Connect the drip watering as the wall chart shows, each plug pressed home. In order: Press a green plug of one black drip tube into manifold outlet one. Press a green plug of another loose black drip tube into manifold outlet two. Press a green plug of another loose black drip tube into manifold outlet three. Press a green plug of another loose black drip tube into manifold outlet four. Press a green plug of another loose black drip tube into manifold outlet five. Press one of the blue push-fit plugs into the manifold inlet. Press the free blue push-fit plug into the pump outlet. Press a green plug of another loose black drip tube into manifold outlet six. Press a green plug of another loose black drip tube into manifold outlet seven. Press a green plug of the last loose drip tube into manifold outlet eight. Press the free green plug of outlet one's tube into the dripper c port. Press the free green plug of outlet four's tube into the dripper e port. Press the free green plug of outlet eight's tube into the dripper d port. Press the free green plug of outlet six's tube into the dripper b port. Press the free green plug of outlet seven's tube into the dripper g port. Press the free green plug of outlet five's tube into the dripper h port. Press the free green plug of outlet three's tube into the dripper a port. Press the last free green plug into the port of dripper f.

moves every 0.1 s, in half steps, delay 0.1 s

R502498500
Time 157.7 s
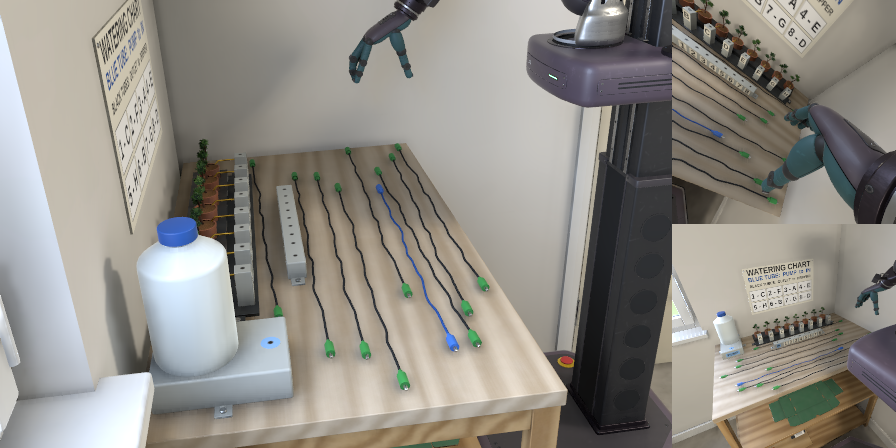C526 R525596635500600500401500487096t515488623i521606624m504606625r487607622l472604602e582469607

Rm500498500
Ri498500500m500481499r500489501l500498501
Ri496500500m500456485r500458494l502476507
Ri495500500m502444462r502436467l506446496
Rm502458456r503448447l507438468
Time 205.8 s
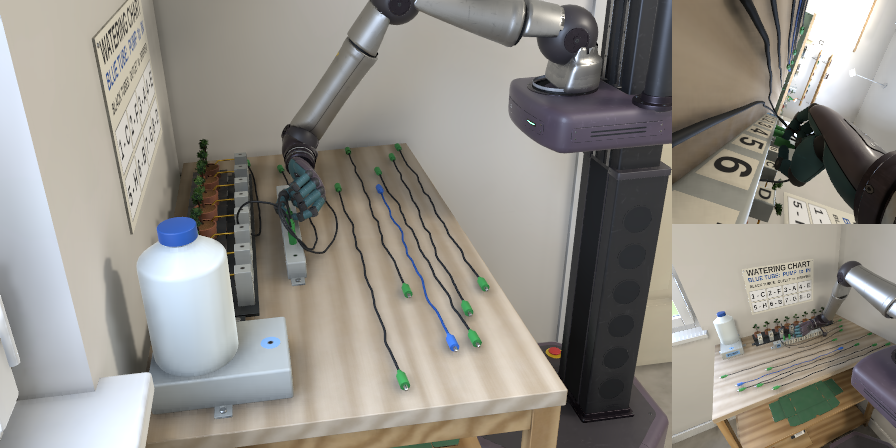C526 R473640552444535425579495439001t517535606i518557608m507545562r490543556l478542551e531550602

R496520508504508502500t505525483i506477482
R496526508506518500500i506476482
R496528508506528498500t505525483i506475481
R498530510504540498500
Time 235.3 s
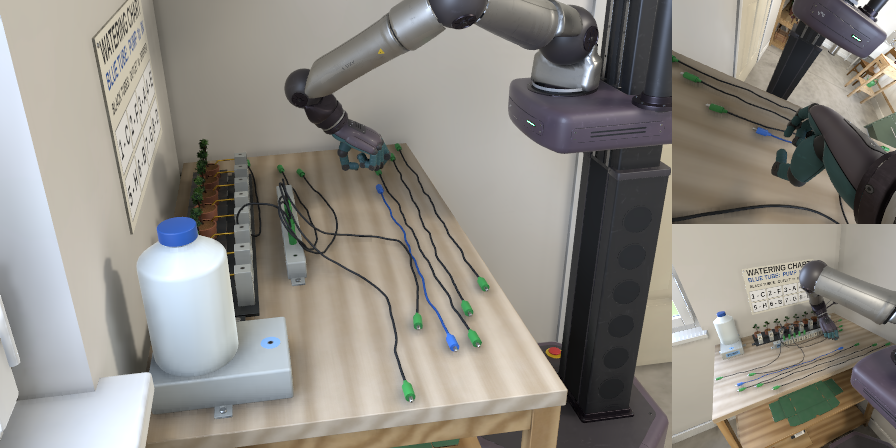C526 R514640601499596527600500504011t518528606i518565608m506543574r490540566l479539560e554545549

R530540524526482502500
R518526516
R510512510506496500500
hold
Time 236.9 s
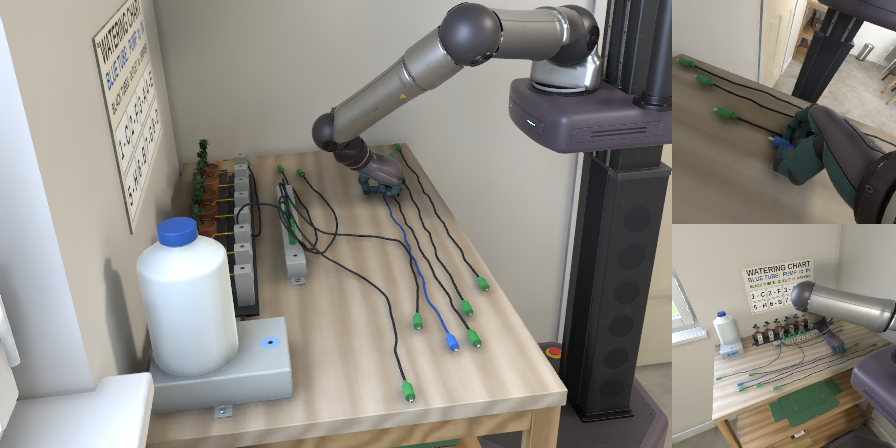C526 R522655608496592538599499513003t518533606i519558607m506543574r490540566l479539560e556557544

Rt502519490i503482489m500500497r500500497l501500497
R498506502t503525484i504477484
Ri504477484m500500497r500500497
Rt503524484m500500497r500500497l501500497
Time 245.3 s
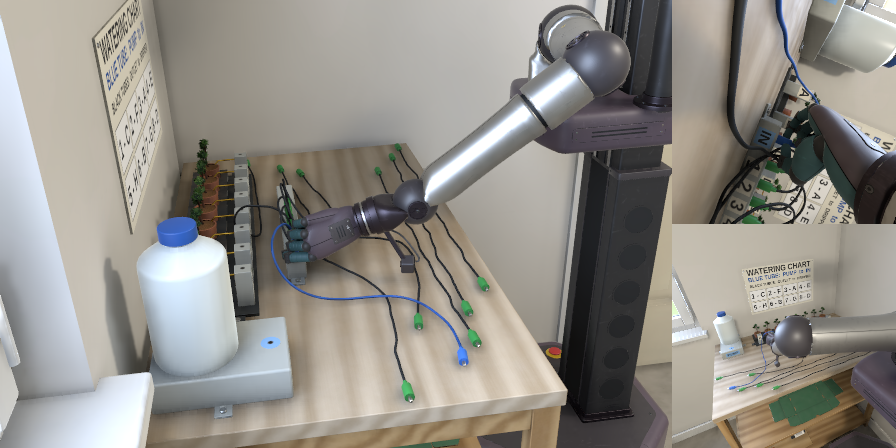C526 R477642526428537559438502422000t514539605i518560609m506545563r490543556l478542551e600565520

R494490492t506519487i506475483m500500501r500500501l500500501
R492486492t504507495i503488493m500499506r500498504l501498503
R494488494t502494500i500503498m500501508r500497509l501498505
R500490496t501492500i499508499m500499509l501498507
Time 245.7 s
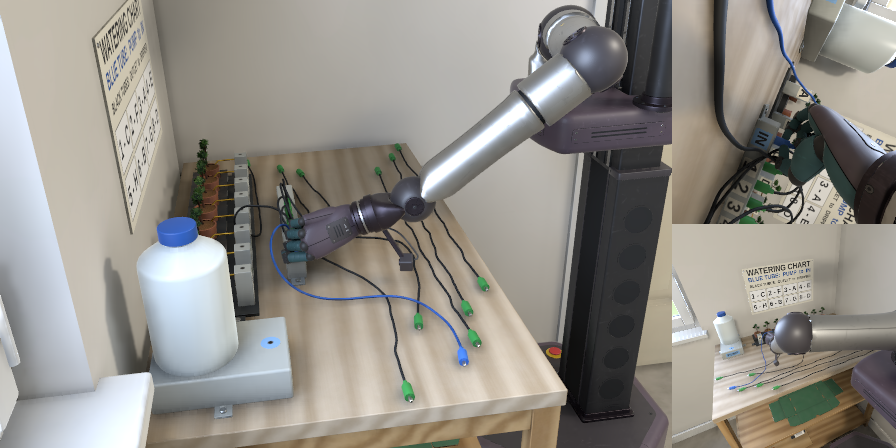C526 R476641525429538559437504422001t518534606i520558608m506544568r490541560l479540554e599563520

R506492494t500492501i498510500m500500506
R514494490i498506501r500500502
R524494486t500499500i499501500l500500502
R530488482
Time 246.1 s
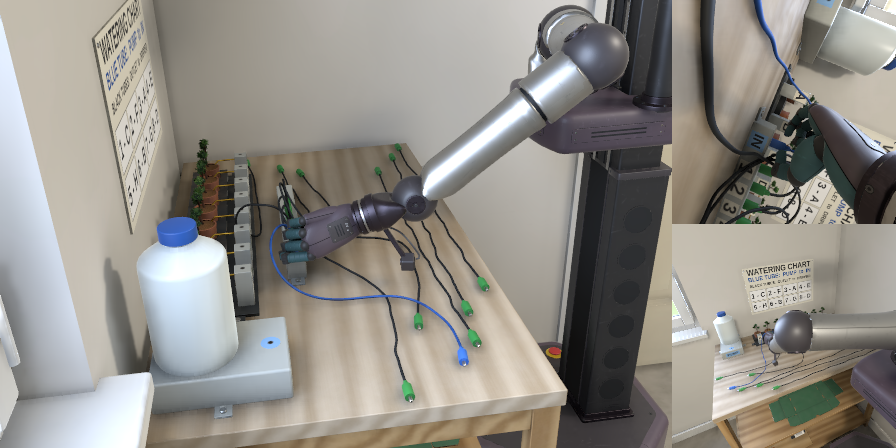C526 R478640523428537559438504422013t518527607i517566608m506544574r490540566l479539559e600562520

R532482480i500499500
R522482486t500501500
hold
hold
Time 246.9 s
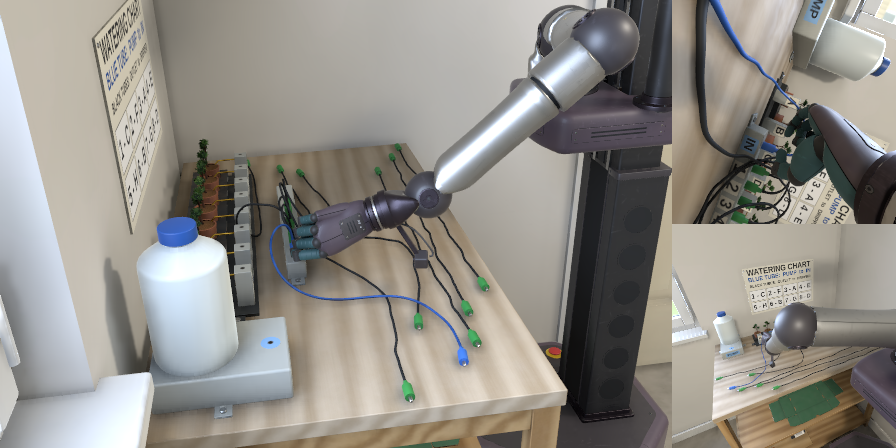C526 R484635518430539559437504423012t518528607i517566608m506544574r490540566l479539560e603553521

R559448449468530466500
R569458437458536458500
R575468433454538458500
R579480431450538461500e457432550
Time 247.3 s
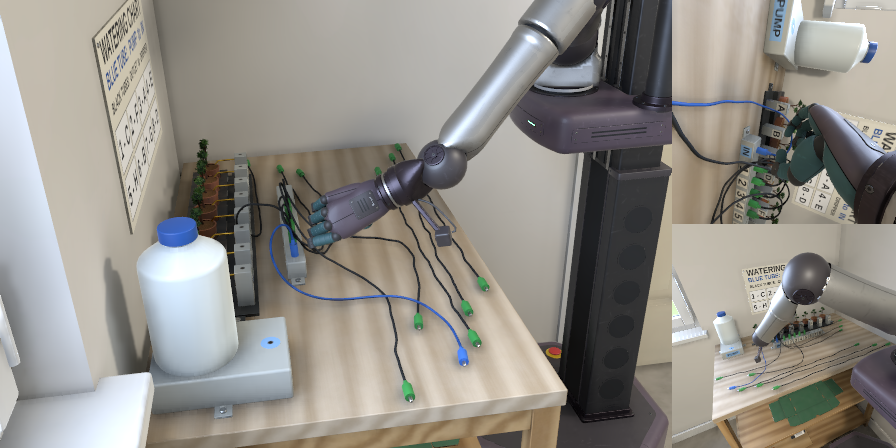C526 R495629508453566559423502436012t518528607i517566608m506544574r490540566l479539560e593531532

R579488429448540463500e468454538
R579498429446540467500e478470528
R579504431444540469500e488478520
R579508429442538473500e500484512
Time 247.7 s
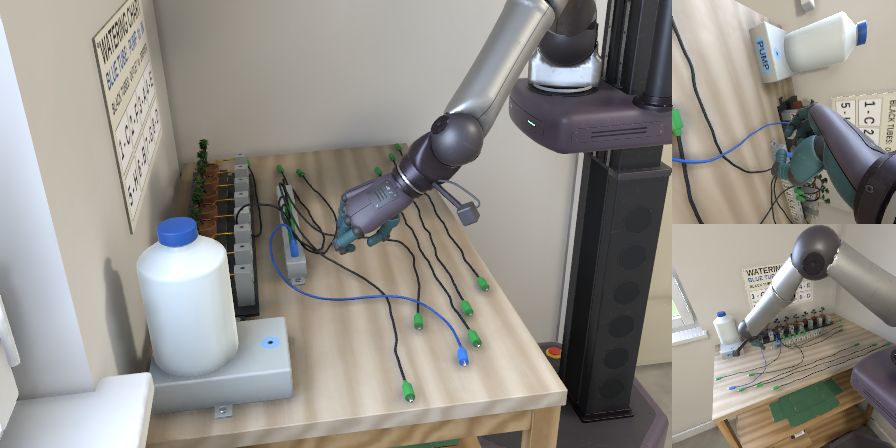C526 R510629494481589541410501455012t518528607i517566608m506544574r490540566l479539560e590524538

R581512431442538477500e504488508
R583518429440538481500e512492502
R585524429438538483500e520500494
R585532425436538487500e540510480
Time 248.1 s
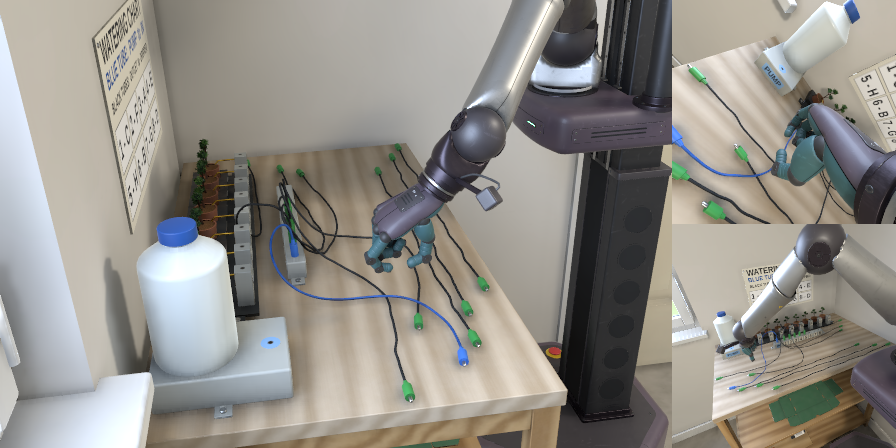C526 R525633480499600507403501477012t518528607i517566608m506544574r490540566l479539560e592522538

R587538425438538491500
R583544429442534495500
R575546435448530499500
R559542449462522500500e588558457
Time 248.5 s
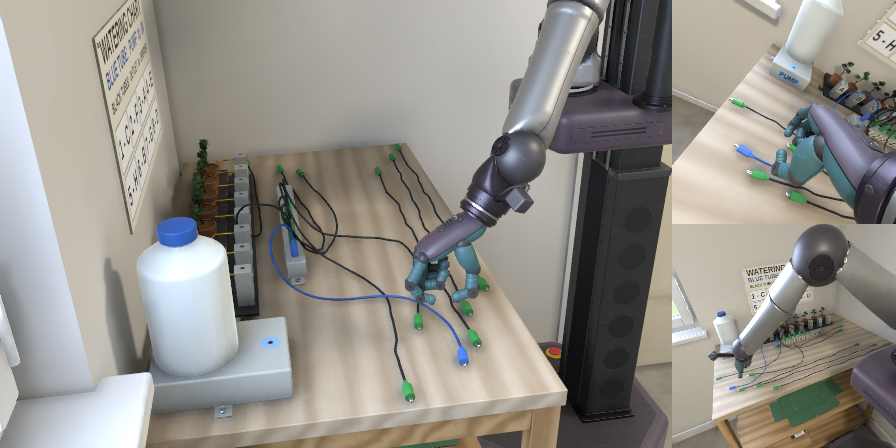C526 R539640465501596472400500498012t518528607i517566608m506544574r490540566l479539560e606528531

R544534464476514500500
R524520482488508500500
R510510494
hold
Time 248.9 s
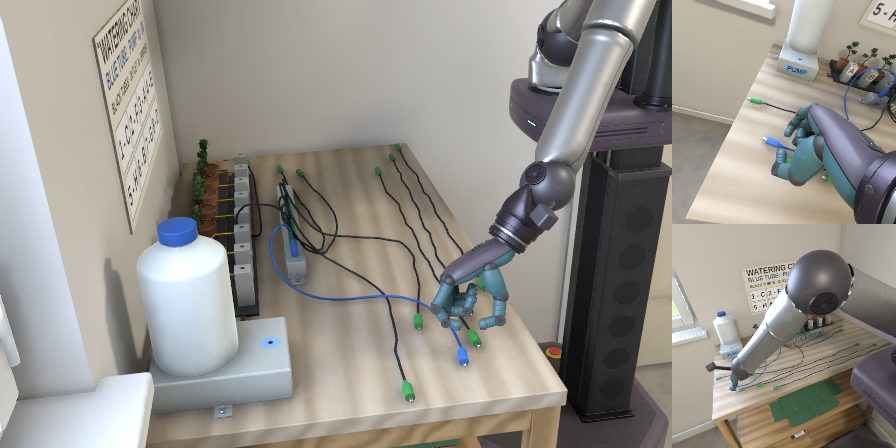C526 R545645460498592462400500505012t518528607i517566608m506544574r490540566l479539560e614534527

hold
hold
R492510494500502500500
R484524488500504500500
R482536486500506500500
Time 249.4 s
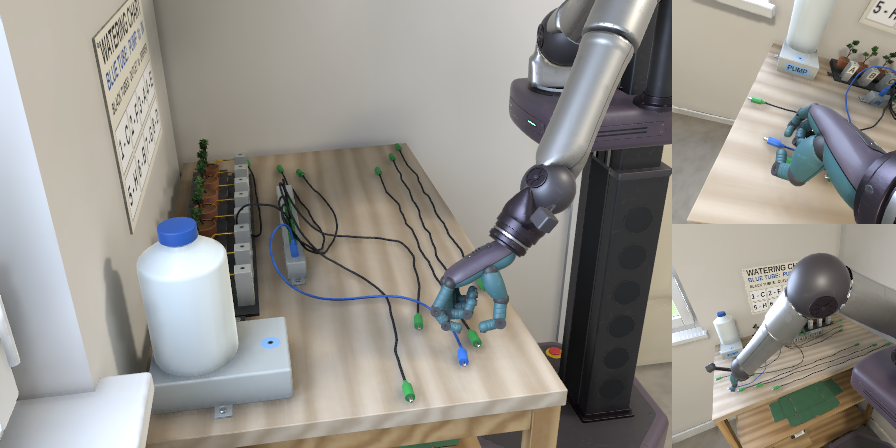C526 R544647458498592462400500506012t518528607i517566608m506544574r490540566l479539560e612536526

R486540490t500504500i501495500
R492536494
R498532498t500504500i501495500
R500522500i500495500
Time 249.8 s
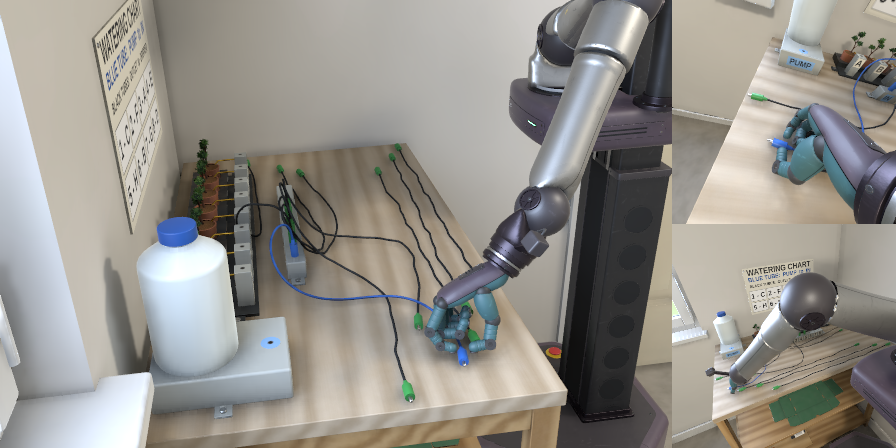C526 R542654457497592462400500508006t518532607i518561608m506544574r490540566l479539560e610543524

R502512502t500502500i500495500
Rt500502500i500495500
Rt500503498i501496498l500500499
Rt501513492i503487491m500500497r500501498l500500498
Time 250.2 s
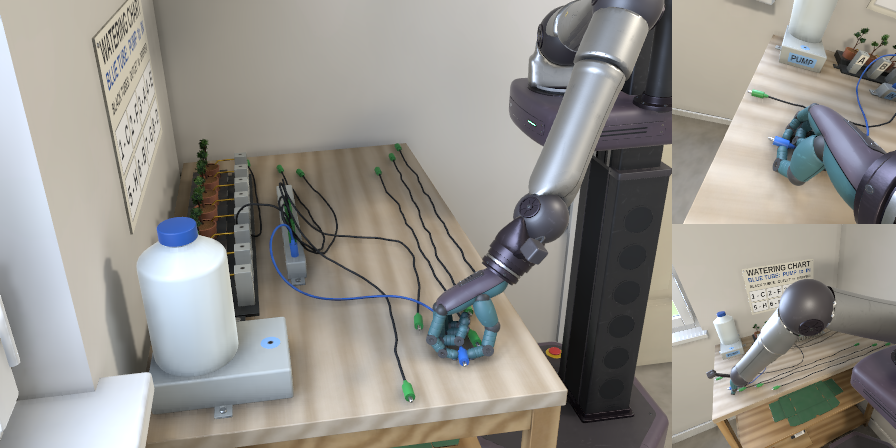C526 R541655457497592462400500508003t518533607i518558608m506544574r490540566l479539560e610544523

Rt503522485i505480484r500500497l501500497
Rt503523485i505479484m500500497r500500497
Rt502521488i504480488m500500497r500500497l501501497
R500500502t501516492i503484491m500500497r500500497
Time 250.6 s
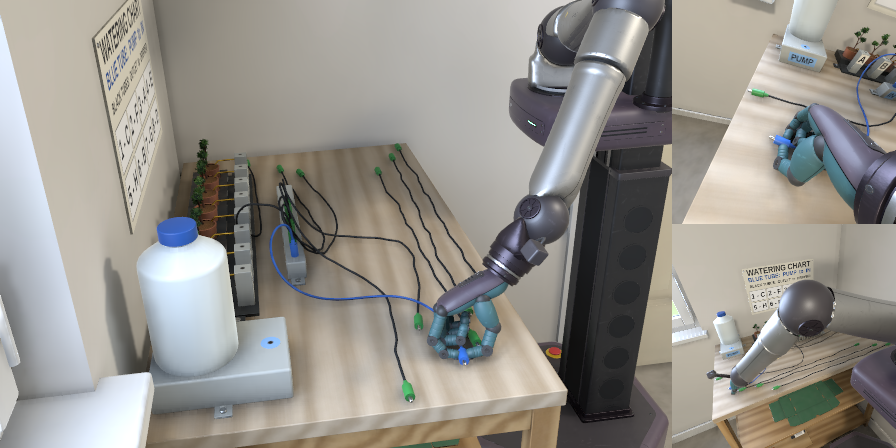C526 R542655457497592462400500508000t518535605i519557606m506544570r490540562l479539556e610544523

Rt501512494i503487494m500500497r500500497l500500498
Rt502514492i503485491m500500497r500500497l500500498
R502498502t502517490i504483489m500500497l500500498
R504482504t502518490m500500497r500501497l500501498
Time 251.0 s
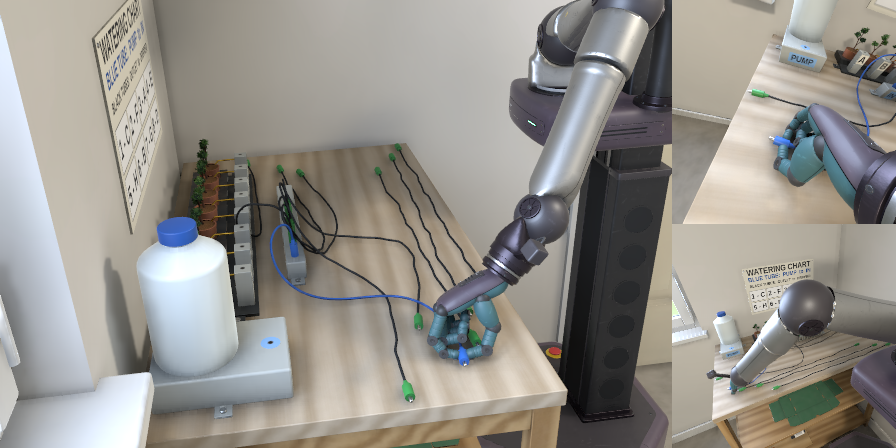C526 R542655457497592462400500508001t518535605i519557607m506544566r490540559l479540553e610544523

R506462504i504482489m500500497l500501498e504472510
R506438506508492506500t501514492i503485491m500500497l500501498e500454518
R506422506520482512500t501510495i502489495m500500497r499501498l500501498e492442524
R498424506534472520500t500507497i501493497m500501498e484448524
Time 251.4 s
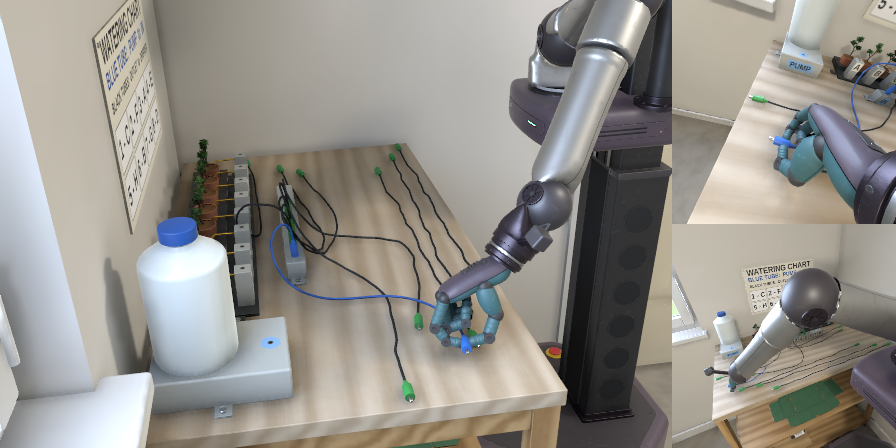C526 R542647457496594466400497503001t518535606i519557607m506544563r490541557l479541551e611537526

R488432504542462526500t500506497r499501499l500501499e484462518
R478444502546458534500i502492496m500501500r500502499
R470452502546456538500
R464458500544456542500t501507496i502491495m500500501r500501500
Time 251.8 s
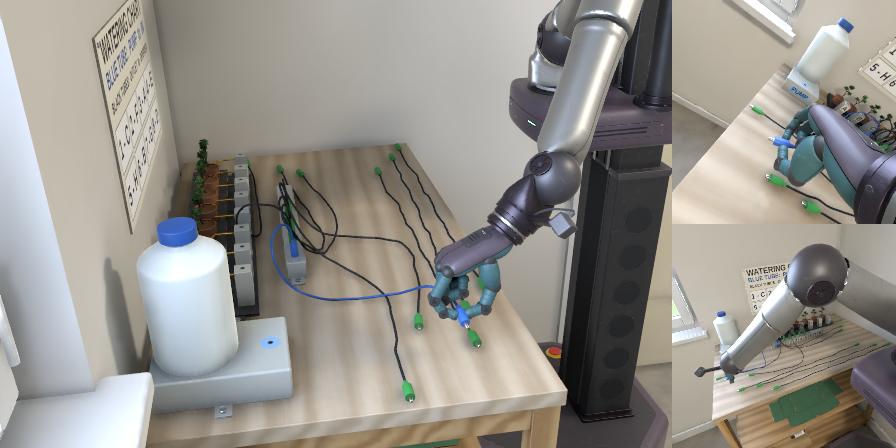C526 R539636459484598490405482477002t518534606i519557608m506545562r490543555l478542550e609532528

R460460500540456546500t501509495i501490494l500500501
R454464500536456548500t501511495i501488493
R450468501534454548500t501512494i502487492e548534484
R440472499530452548500t502514493i503486491e558554477
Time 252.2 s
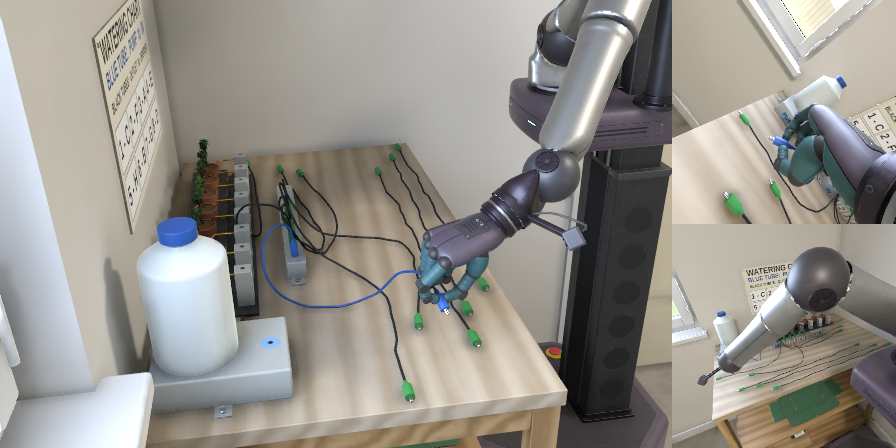C526 R529630459457590505423467446002t518534606i519557608m506545562r490543556l478542551e614534527

R438476499526450546500t502516491i503485489e572578471
R448482499518458534500
R462486502514468522500e550574479
R470490502510478514500e514540490
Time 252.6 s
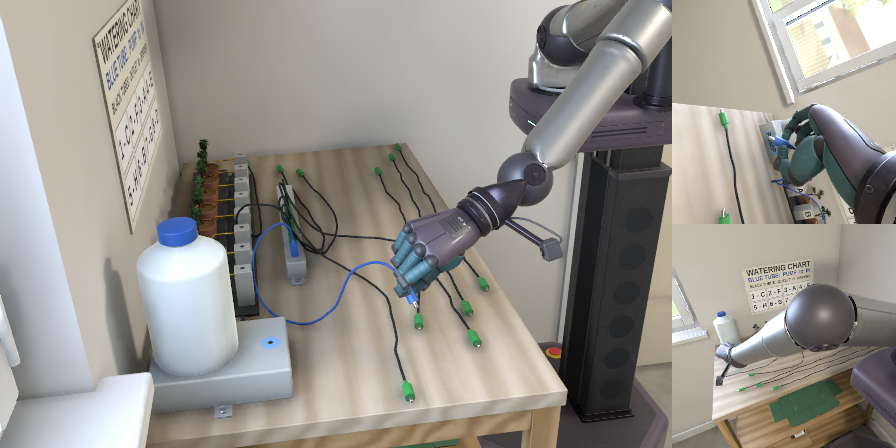C526 R519626458438578503448461424001t518534606i520557608m506545562r490543556l478542551e625547522

R472494506508480512500e470496498
R472494502506480512500t501511494i501488492e440468505
R470494500508478512500t501506497i501492495m500500499l500500499e426456511
R460494498512470514500i499493496e398452517
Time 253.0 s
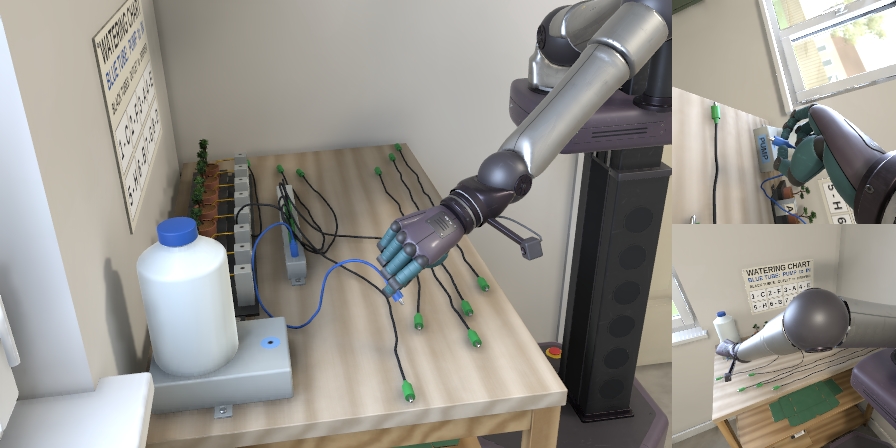C526 R513625458432573499460462416001t517534606i524556608m506545562r490543556l478542551e618544523

R446494497516460516500i496493496l501500500
R434492495518450518500t502507496m500500501
R424494495522444518500t501509495i501491494
R420496495524442518500t501511494i502489493
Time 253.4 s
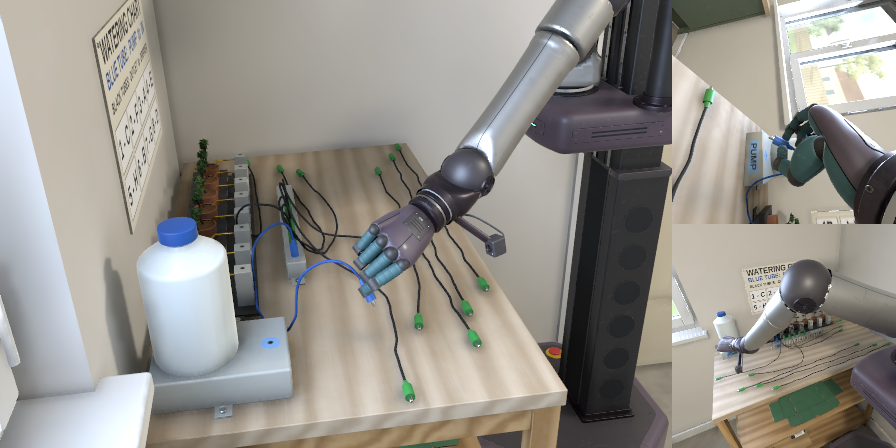C526 R502624457426567489488470405002t519534606i518557608m506545562r490543556l478542551e594536529

R422500495524446516500t501512494i503488492
R426502495520452514500t501514493i503486491
R432504497520456514500t501515492i503485490
R432504497518460514500e385540565
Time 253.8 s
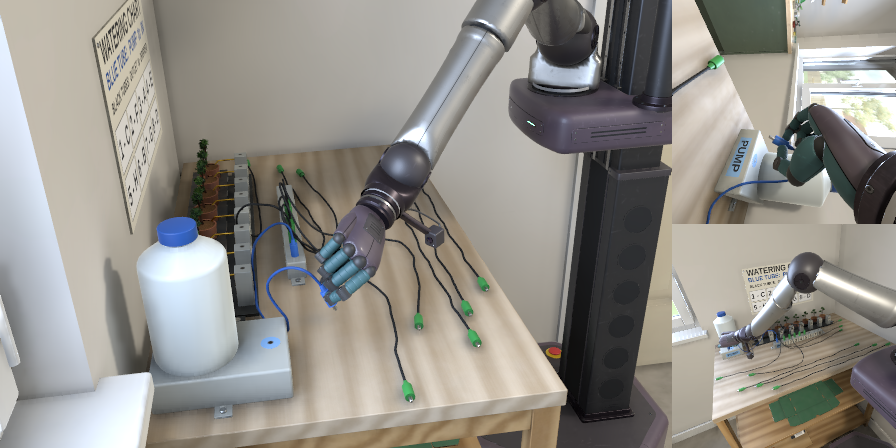C526 R489625455426562475520484403001t519534606i519557608m506545563r490543556l478542551e568537541

R430506499516464514500i503485490e409552551
R432508499514468512500e440562525
R440512501512474510500
R454514500510478508500
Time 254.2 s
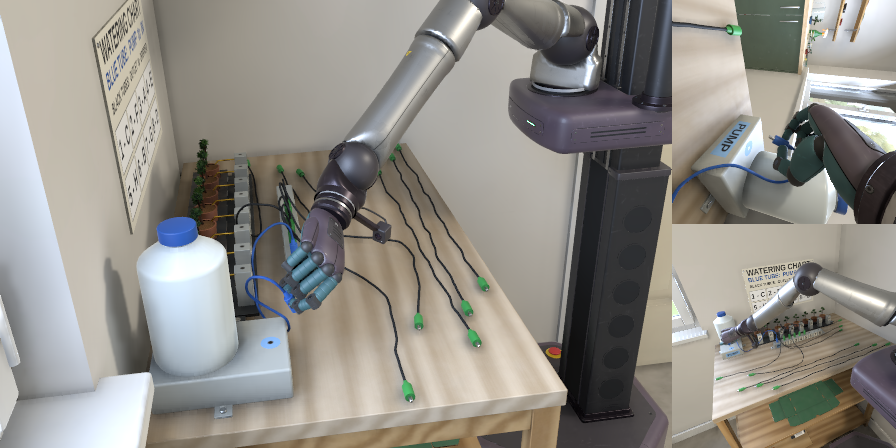C526 R477627454427560466539495408001t519534606i519557608m506545563r490543556l478542551e556546547

R470510500506486506500
R484506502504492504500t501511495i502489493
R492502502502496502500t500506498i501493496m500500499
hold
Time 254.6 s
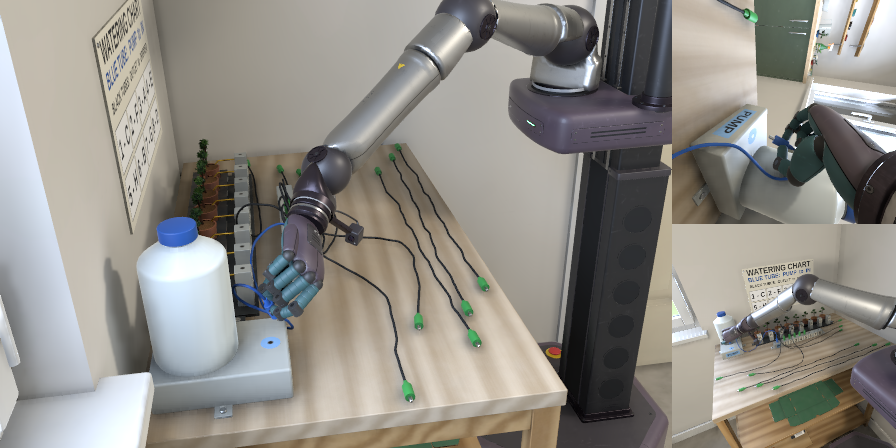C526 R473628454428559463545500411002t519534606i519557608m506545563r490543556l478542551e554552546

R500498502
Rt500506497
hold
hold
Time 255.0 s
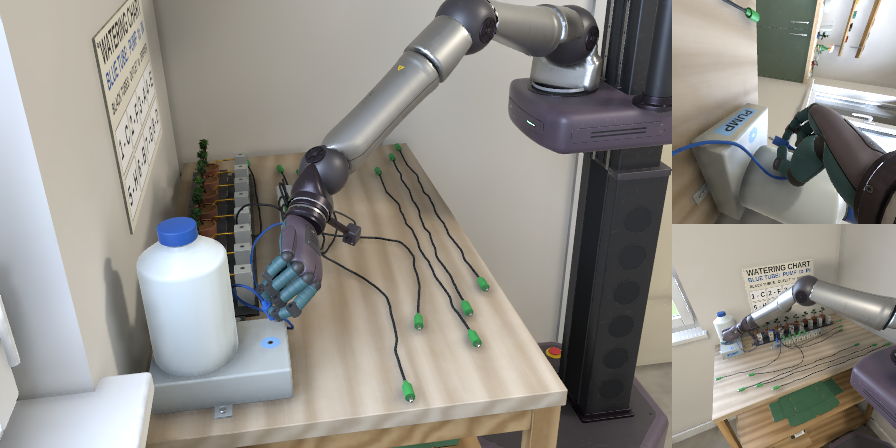C526 R472628454428559463546500411002t518534606i518557608m506545562r490543556l478542551e554553546

R502502500496500512500
R502508498492498524500
R502516498490498534500
R500520500490498536500
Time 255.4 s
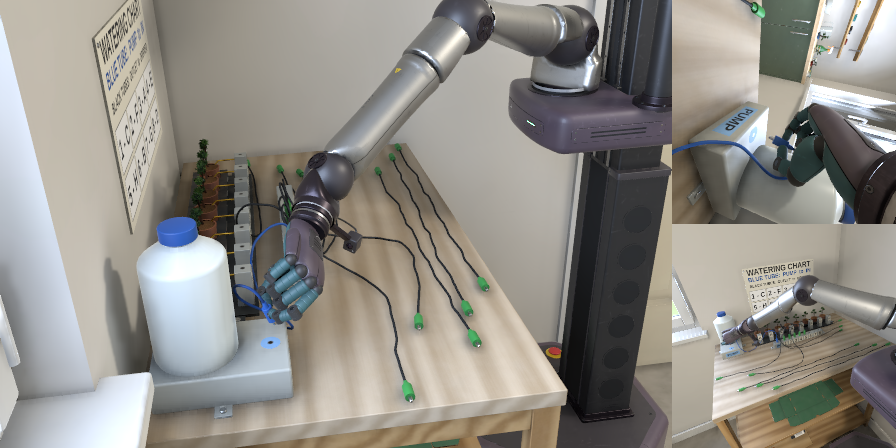C526 R472630453422549461546502411002t518534606i518557608m506545562r490543556l478542551e552553548

R502524500492500532500
R502526502494500524500
R502520502496500516500
R502512502
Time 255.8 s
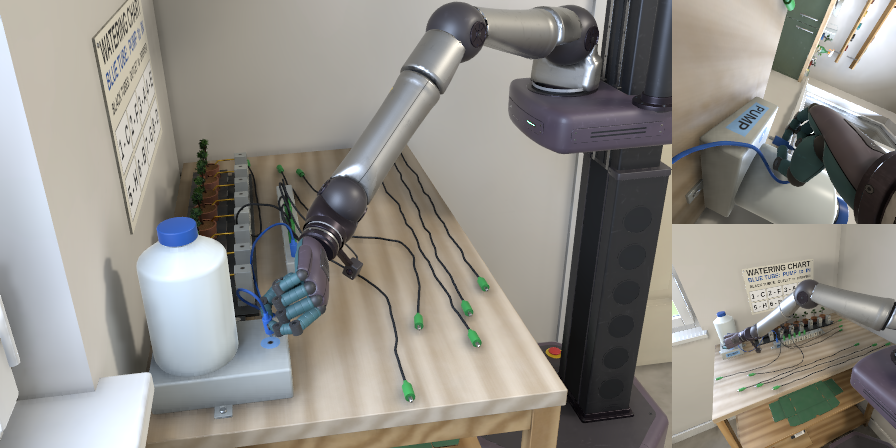C526 R472634452416535459546506411002t518534606i518557608m506545562r490543556l478542551e551557548

R500506502
R502504502
R502504502
R502506504
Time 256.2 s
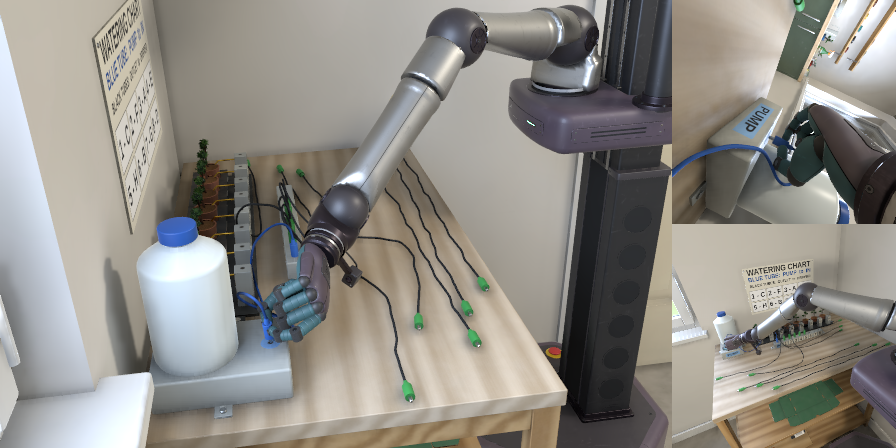C526 R472635452415534459546506411002t518534606i518557608m506545562r490543556l478542551e551559548

R502508506
R500512508
Rt501508496i502491494m500500501
R500508508500500498500t501511495i502488494
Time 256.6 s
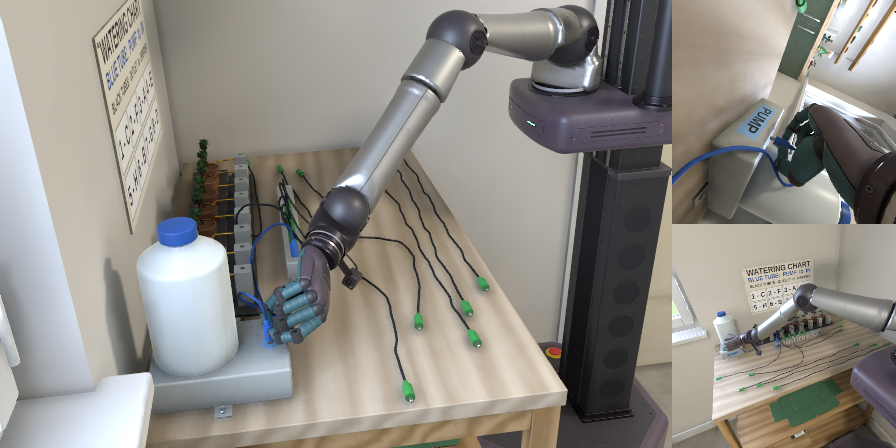C526 R472636452415533459546506411002t518534606i518557608m506545562r490543556l478542551e551560548

Rt502513494i503487493
Rt502514493i503485492
Rt502516491i504484490
R502508506t503520488i505480486
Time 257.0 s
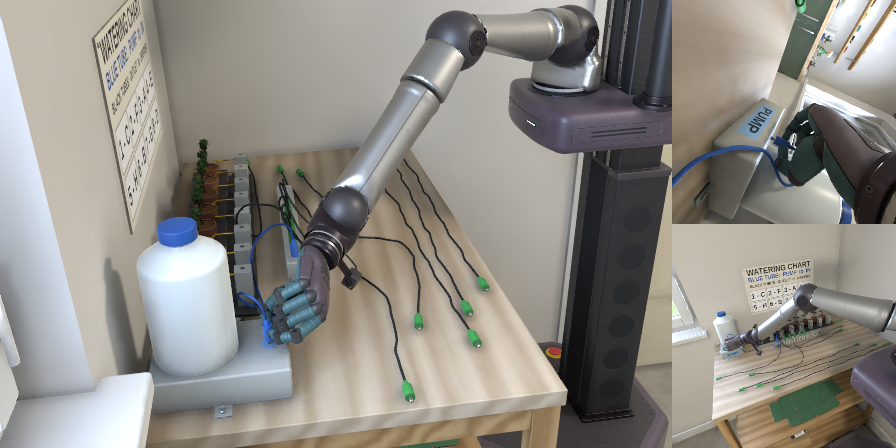C526 R472636453416534458546505411001t517535606i518557608m506545563r490543556l478542551e551560548

R500518510500504500500t504525483i506476481
R498526512498510500500i506475480
R498532514498518500500t504525482
R500534514500528498500
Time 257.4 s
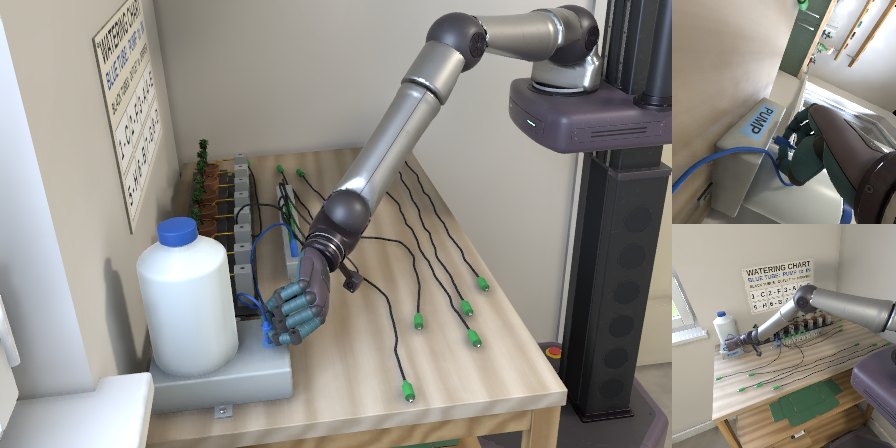C526 R471637453414533462542503409000t517536605i518558608m506545563r490543556l478542551e551561547

R502536516504536498500
R504536516506542498500t505524483
R502532514504538500500
hold
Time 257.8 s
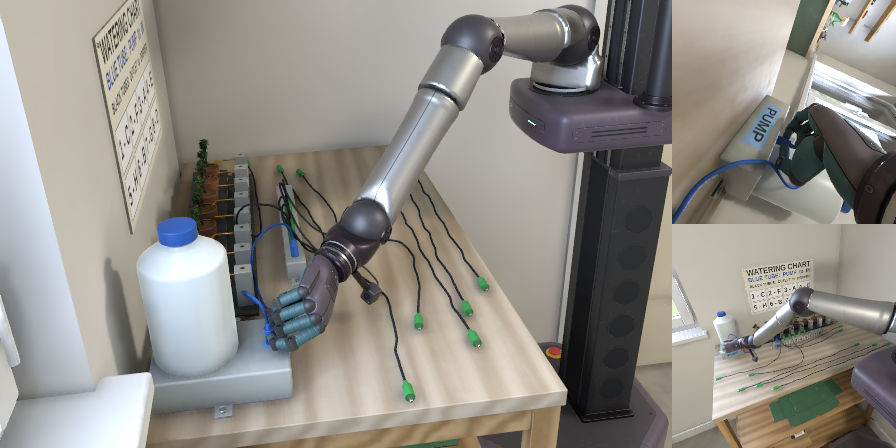C526 R471638454408533481521503402000t516537605i518558608m506545563r490543556l478542551e559561540

R500528516504512498500
R500528516
hold
hold
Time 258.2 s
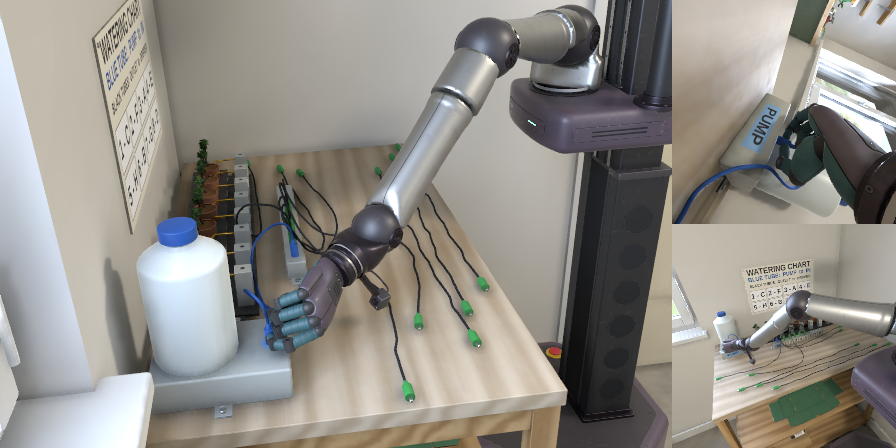C526 R471638454407533485517502401000t516537605i518559608m506545563r490543556l478542551e561562538

R502508502t502513493i503485492
R504492490t500499500i500499500
R504488488t500498500i500502500
R502488490t500497500i500505500
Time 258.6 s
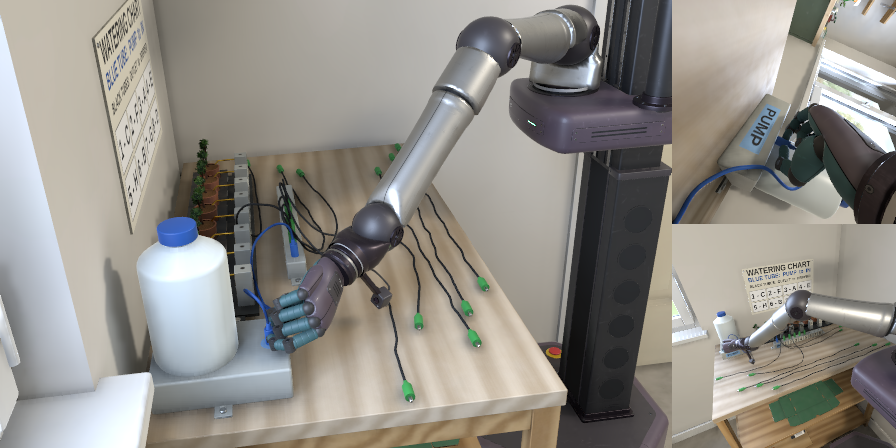C526 R471638453407535487516504401002t516534606i518559608m506545563r490543556l478542551e563561537

R504490496t500493501i499508500m500499503r500499502l500499501
R510490498t500493501m500499507r500497503l501497503
R520490502t500494501m500498507r500498506l500499504
R530492508t501498499i500500499m500499507r500499504l500499503
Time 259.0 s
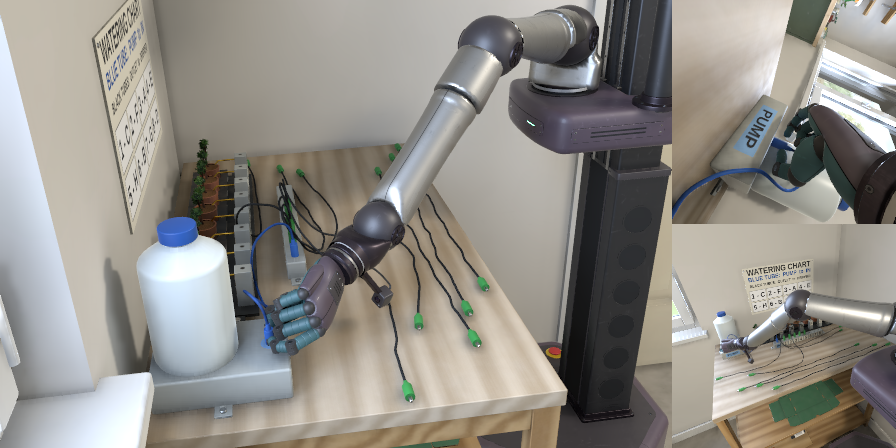C526 R473637452407534486516504401013t517527607i517566608m506544569r490540559l478540553e564560536

R536486510t501501499m500500505l500499506
R538480510r500500502
R526482508t500502500r500500502
Rm500500501r500500502
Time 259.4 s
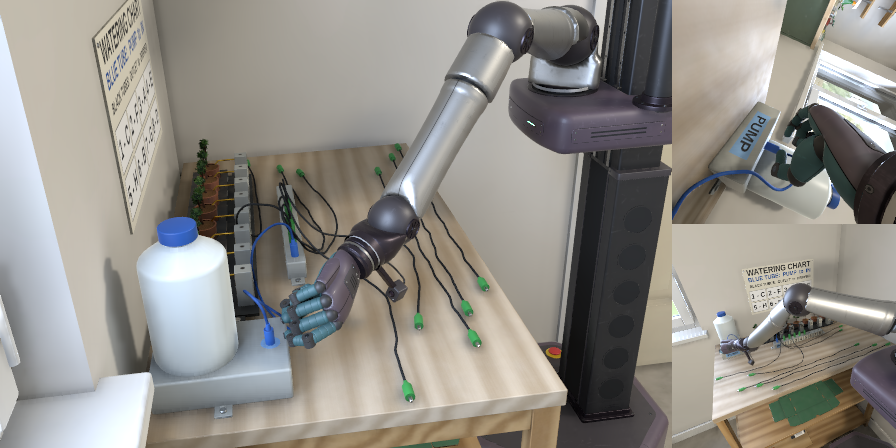C526 R479634453407534486516504401012t517528606i517566607m506543573r490541563l478539559e567553535

Rr500500502l501500501
Rr500500502
Rr500500502
R506494504
R522484512
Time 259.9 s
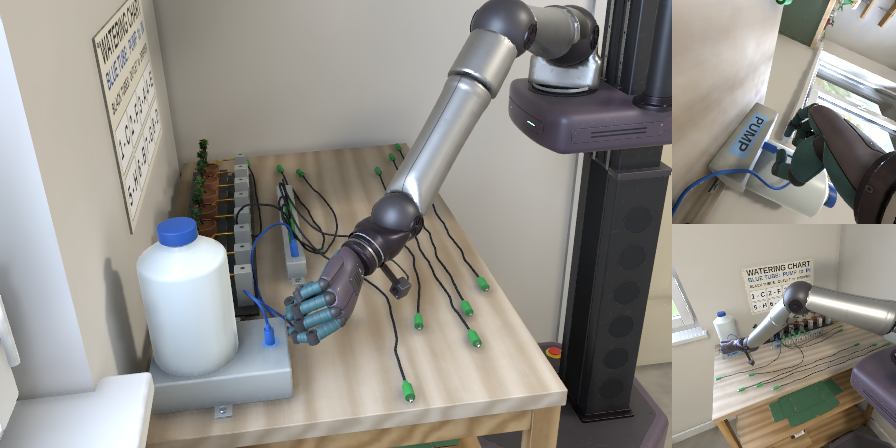C526 R479634453407534486516504401011t517529606i517566607m506543574r490540565l479539560e568553535

R542470530500498500500e512444510
R561460567500486500500
R571456603500474500500
R571462633500462500500
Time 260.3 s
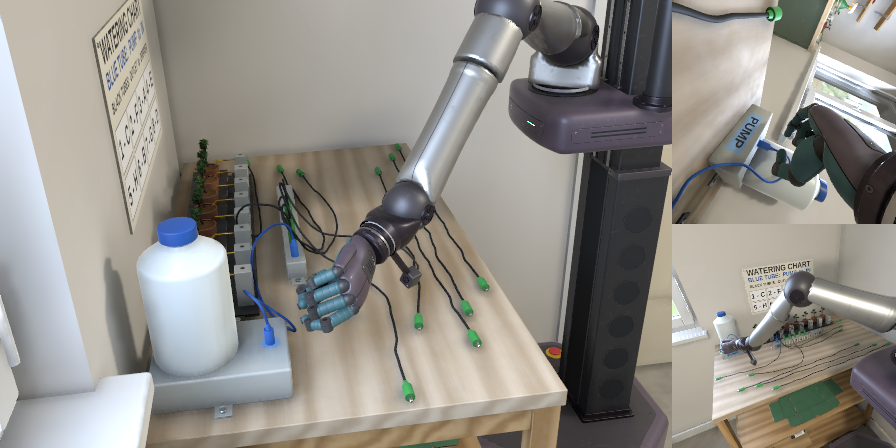C526 R486629460408534483520504402011t517529606i517566607m506543574r490540566l479539560e568539541

R567472645498456500500
R560482653498454498500
R554490657500454496500
R546494660506456488500
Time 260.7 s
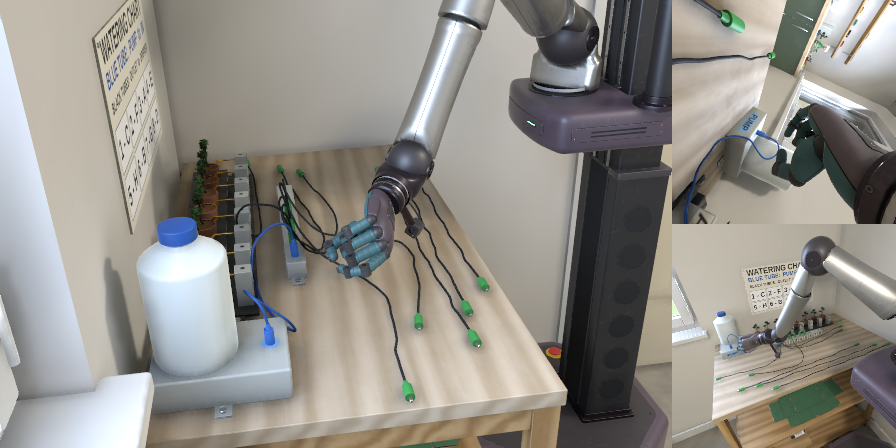C526 R498624484415533459544504410011t517529606i517566607m506543574r490540566l479539560e560524558

R542498662512456480500
R536502662520458472500
R532504662526458468500
R528506660534458466500e497474550
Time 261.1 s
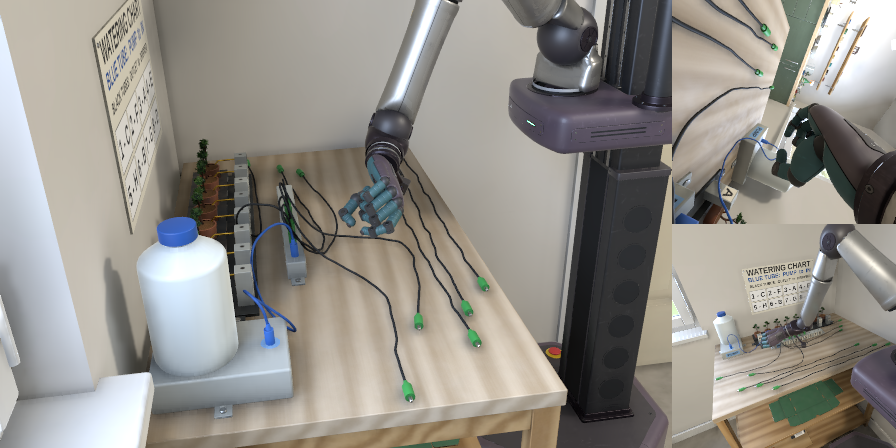C526 R506624511432546442566503425011t517529606i517566607m506543574r490540566l479539560e557516573

R526510660540458466500e498484532
R522512660544460466500e496496516
R520512660548460468500
R518514660552462469500
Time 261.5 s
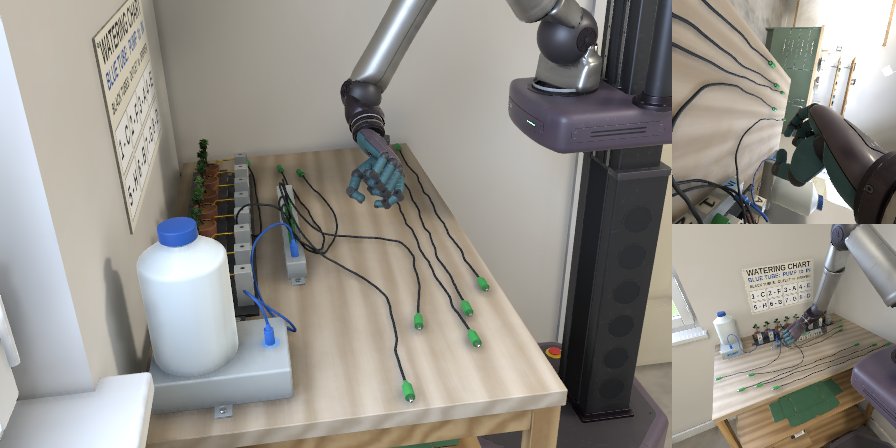C526 R512627538459570441583502445011t517529606i517566607m506543574r490540566l479539560e556514578

R518516658554462471500
R516518656558462475500
R516520654560462477500
R514522652562462481500
